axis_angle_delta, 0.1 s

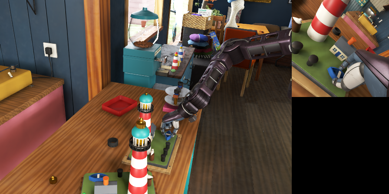R 495 42 42, 0 0 -100, 96 27 0, 9, tips 13 25 104, 12 56 105, 6 38 53, -9 36 47, -18 35 43. Base. Camera 129 882 652, 45 -78 -44, -85 -52 5

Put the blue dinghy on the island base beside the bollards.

position: 0.0 0.0 -0.5; rotation: 0.53 -0.82 0.20 0.1; gripper: 0.0; thumb: 0.1 1.3 -0.4; index: 0.2 -1.4 -0.4; middle: 0.0 0.0 0.0; ring: 0.0 0.0 0.0; little: 0.1 -0.1 0.1
base: 0.0 0.0 0.0
